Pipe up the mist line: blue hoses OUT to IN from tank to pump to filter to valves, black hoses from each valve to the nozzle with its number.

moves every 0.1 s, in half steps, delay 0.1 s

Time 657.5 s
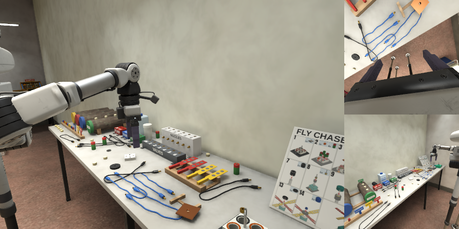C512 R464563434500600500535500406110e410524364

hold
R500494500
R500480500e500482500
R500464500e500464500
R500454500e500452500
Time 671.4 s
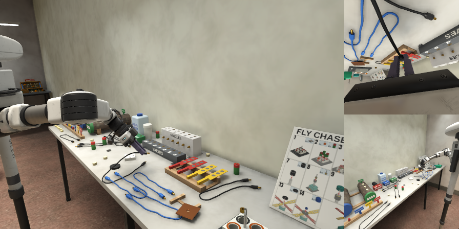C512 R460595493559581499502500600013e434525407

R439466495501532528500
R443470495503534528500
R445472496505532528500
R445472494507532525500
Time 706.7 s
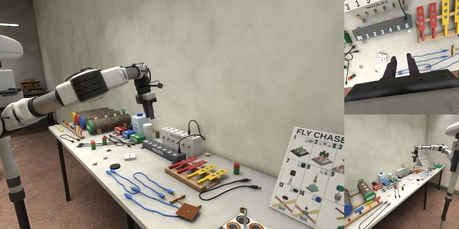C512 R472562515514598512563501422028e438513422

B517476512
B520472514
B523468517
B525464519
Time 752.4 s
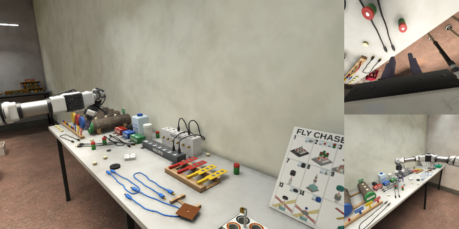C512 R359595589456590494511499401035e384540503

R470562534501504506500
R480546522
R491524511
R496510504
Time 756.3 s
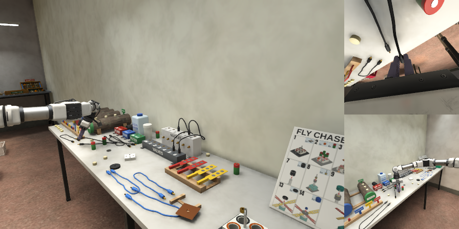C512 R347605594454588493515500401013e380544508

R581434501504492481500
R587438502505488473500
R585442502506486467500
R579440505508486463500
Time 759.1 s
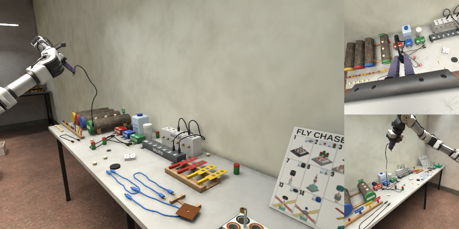C512 R347503603556571543562500421013e363495509

hold
hold
hold
R500502502
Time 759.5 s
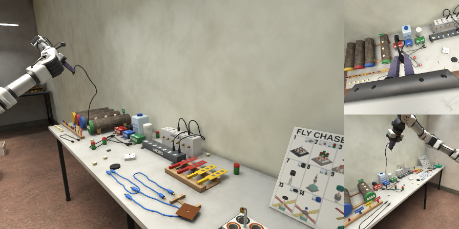C512 R347503603556571543562500421013e363495509

hold
hold
hold
hold
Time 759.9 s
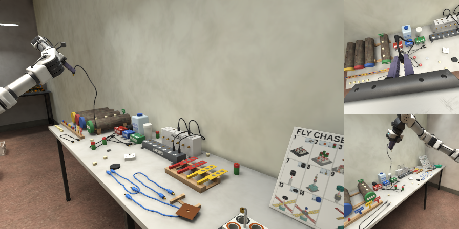C512 R347503603556571543562500421013e363495509

hold
B501498501
B503495502
B505490505
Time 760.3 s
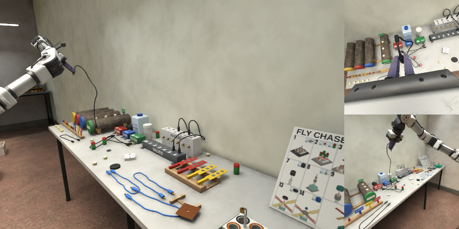C512 R347503603556571543562500421013e364495509

B508485508
B510480511
B513475513
B515471515
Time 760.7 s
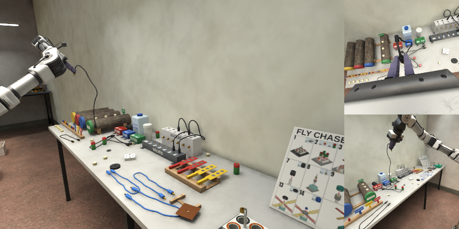C512 R349503602555571545564500423013e368495508

B517467517
B519463519
B521460521
B522458522
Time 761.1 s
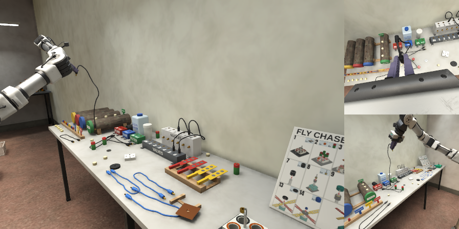C512 R354503600552571547567500426013e378495507

R502500500 B523457523
B523455524
B524454525
B524454524
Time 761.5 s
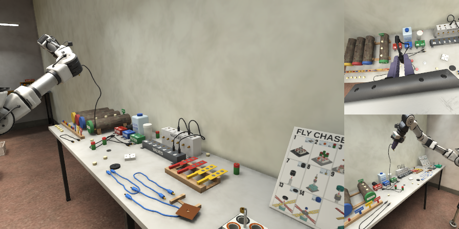C512 R360503597549571551572500431013e390495506

B524455524
B524456523
B523457523
B521459522
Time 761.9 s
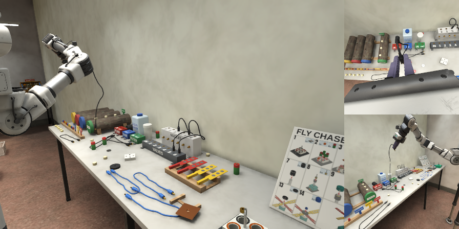C512 R366503595546571554577500436013e403495506

B519462520
B518465518
B516468516
B514473515
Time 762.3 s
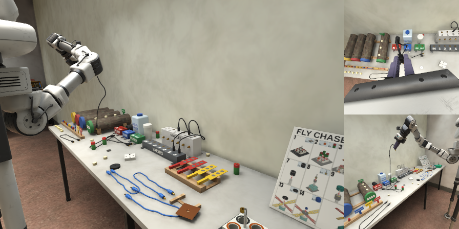C512 R372503594542571556580500440013e413495507

B512477512
B510482509
B507487507
B504492504
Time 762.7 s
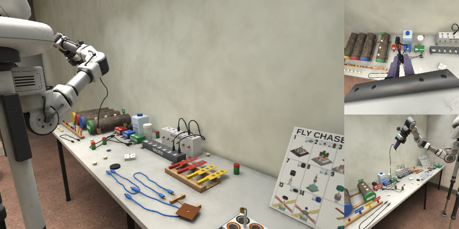C512 R375503593541571558582500443013e418495508

hold
hold
hold
hold
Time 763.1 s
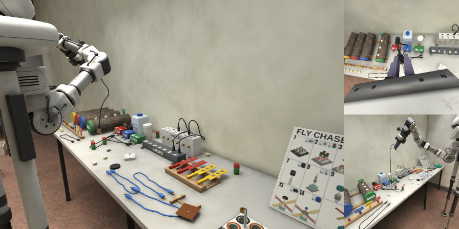C512 R376503593540571558582500443013e419495508

hold
hold
hold
hold
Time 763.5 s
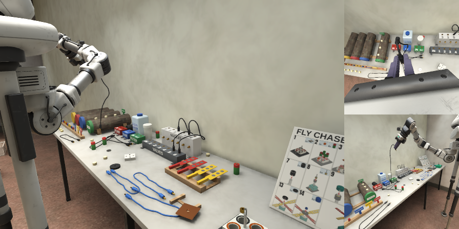C512 R376503593540571558582500443013e419495508

R512502482
R524502461
R539504437500498500500
R546504424500496500500e575502455
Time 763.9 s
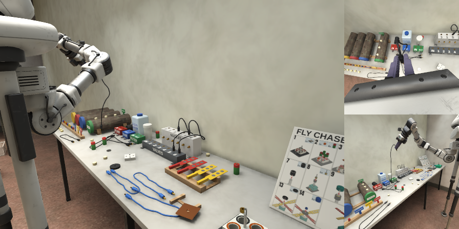C512 R379503588540571558582500443013e426495504

R551506418500494500500e580504446
R553506415498494500500e578510445
R553508417498496500500e574516445
R553506417498496500500e570518444
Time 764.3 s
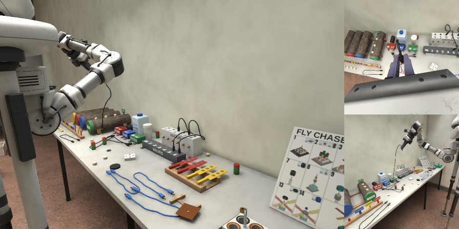C512 R389505572538570560585500447013e442497493

R553506415498494500500e566522442
R553506415500494500500e564512426
R551506420500496500500e559500415
R548504424498496500500e551500418
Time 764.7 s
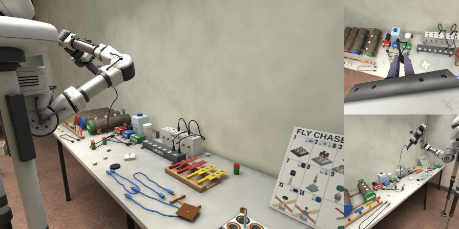C512 R399506555535570562587500450013e454500479

R539504435e540500427
R531504452e527492435
R517502474500500500500e513488456
hold
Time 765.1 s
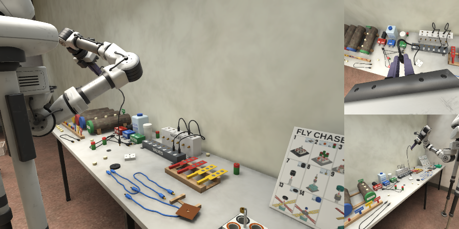C512 R407507543534571562587500452013e460499466

hold
hold
R500500500
hold
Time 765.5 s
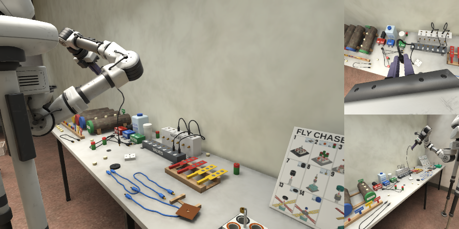C512 R407507543534571562588500452013e461499466

hold
hold
R498498498
hold
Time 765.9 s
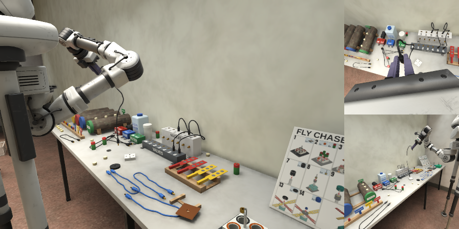C512 R407507543534571562588500452013e461499466

hold
hold
hold
hold
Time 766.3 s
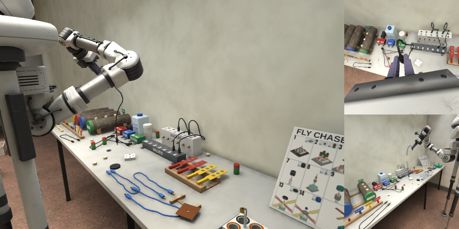C512 R406507542534571562588500452013e460498466

hold
hold
hold
hold
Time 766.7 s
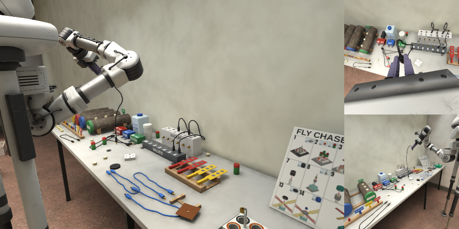C512 R406507542534571562588500452013e460498466

hold
hold
hold
hold
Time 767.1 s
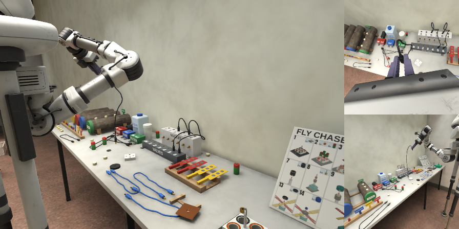C512 R406507542534571562588500452013e460498466

hold
hold
hold
hold
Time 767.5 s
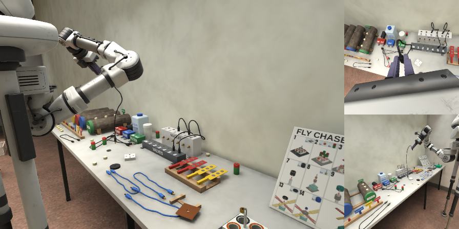C512 R406507542534571562588500452013e460498466

R500522500
R500546500
R500576502
R502594502e520538496
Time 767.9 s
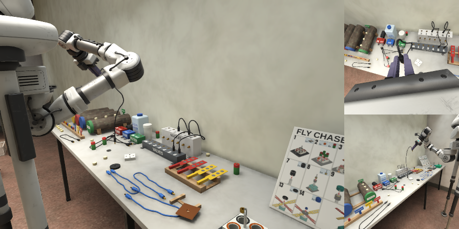C512 R406512542534571562588500452013e462502466

R506608501502500500500e521546492
R512612503e523550489
R531608510506500497500e530558478
R554598518507500495500e532560462
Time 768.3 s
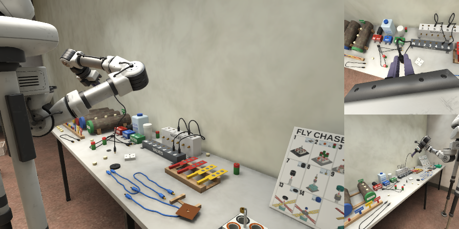C512 R408534543535570563587500452013e467512463

R571588522511500495500
R579580525511500495500
R584578527511500493500
R586578526511500493500e521562437
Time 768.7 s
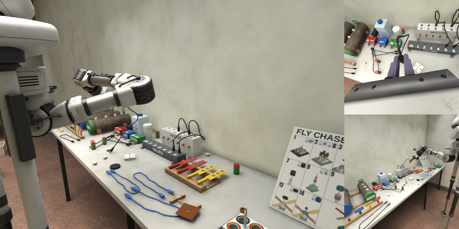C512 R423552548537564568587500452013e473526453

R586578526513500492500e515556438
R586576526513500492500
R584578529511500493500
R584578529511500493500
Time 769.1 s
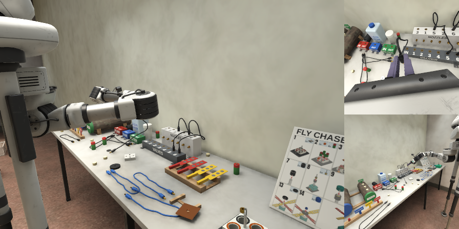C512 R440568553540556573588500452013e476539441

R584578529511500493500e500560462
R586578526511500493500e498556462
R586576526511500495500e494556468
R584578527509500495500e491562477
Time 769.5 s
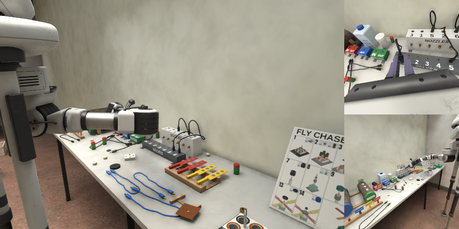C512 R456584559542548577588500452013e475551434

R579574525507500495500e492552483
R573566524e491542495
R559552519e494530499
R542538513502500500500e496518500
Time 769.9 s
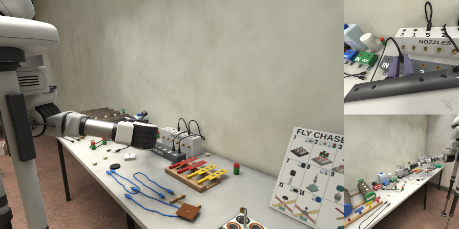C512 R472598564543543579588500452013e473560433

R523522507e498510502
hold
hold
hold
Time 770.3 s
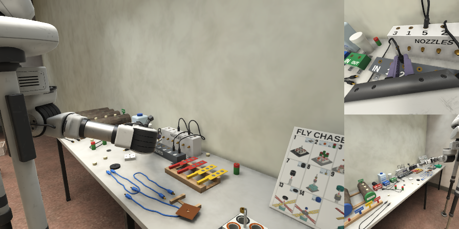C512 R476602566543543579588500452013e473561433

hold
hold
R500510500
R502518502
R502522502
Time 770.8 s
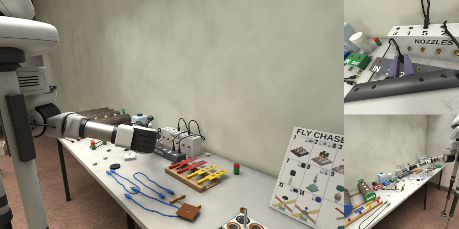C512 R476603566543543579588500452013e473562433

R500520502
R500516500500500502500
R500512500
R500510500
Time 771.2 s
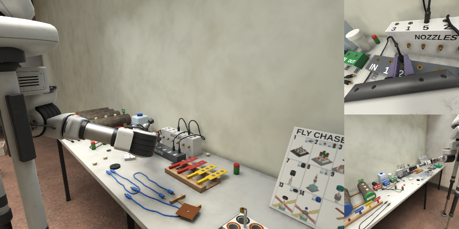C512 R476606566543543579588501452013e472565433

R500510500
R500512500
R500514500498502500500
hold
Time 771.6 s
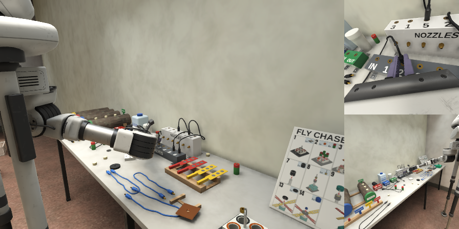C512 R476608566543543580588501452013e472567433

hold
hold
R500522502496500502500
R500532500494500503500e499502508
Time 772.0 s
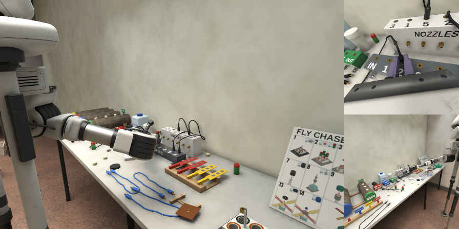C512 R476608566544543579587500451013e472567433

R500542500495502505500e499502510
R500548500493502505500e499504510
R500554500491500507500e499504512
R500556500487500508500e499504512
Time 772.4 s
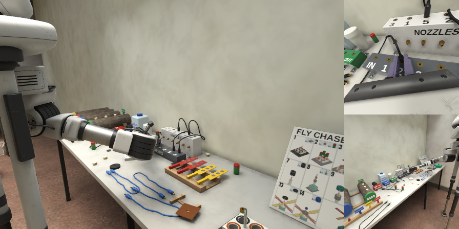C512 R476610566544542579587500451013e471568434

R500554500e499502512
R500548500e499502512
R500534500491502507500e503494508
R500518500495502505500e505490505
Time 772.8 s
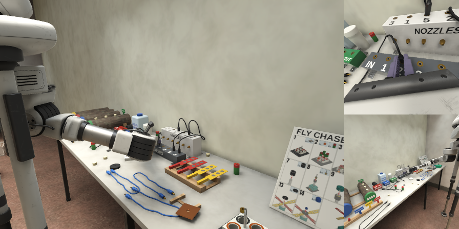C512 R476610566544543579587500451013e471568434

R500506500496500502500e504488504
R500498502
R500496502498500502500
hold
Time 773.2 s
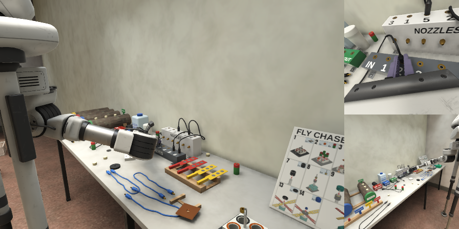C512 R476610566544544578587500451013e472566434

R500496500
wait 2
R500498500502500500515
hold
R500500500
hold
R500502500500500500500
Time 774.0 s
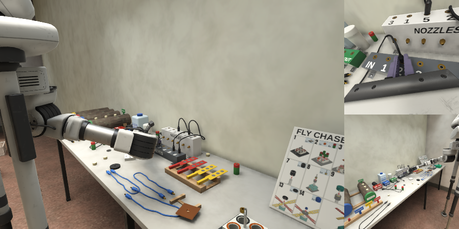C512 R476610566544544578587501451027e472567434

R500500496500500500504
R490490483
R480480468498500500500
R469472459491504505500
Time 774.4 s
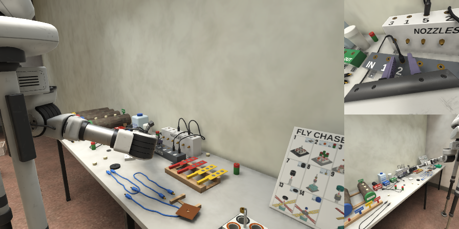C512 R475609564544544578587501451032e472566431

R463470458481506510500e516438496
R459476473472508515500
R463484490468510520500
R466492506466512522500
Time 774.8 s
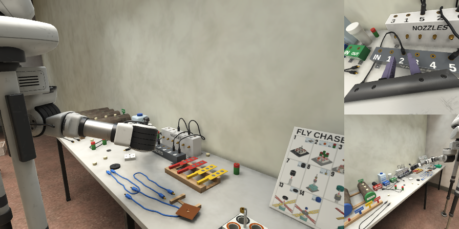C512 R467603557543558569585500447032e475553434

R469494514466512522500
R472496517467510524500e499454575
R472496519467510524500e495456575
R474498519469510524500
